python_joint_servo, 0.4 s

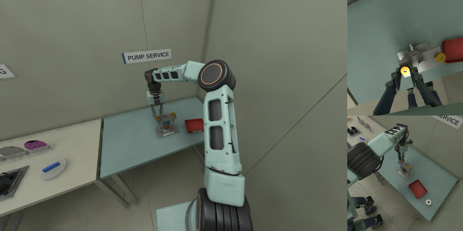R joints 20 50 55 79 -42 72 -148, 596 114 170, 0 0 -100, 10 -100 0, 26. Torso joints 397. Base. Camera 3 119 691, 74 -14 -66, -19 -98 0
arm.servo_j([0.353, 0.877, 0.954, 1.382, -0.725, 1.248, -2.583])
arm.gripper.move(0.026)
torso.move(0.397)
base.move(0.000, 0.000, 0.000)

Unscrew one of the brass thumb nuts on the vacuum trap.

arm.servo_j([0.306, 0.835, 0.856, 1.381, -0.644, 1.217, -2.115])
arm.gripper.move(0.037)
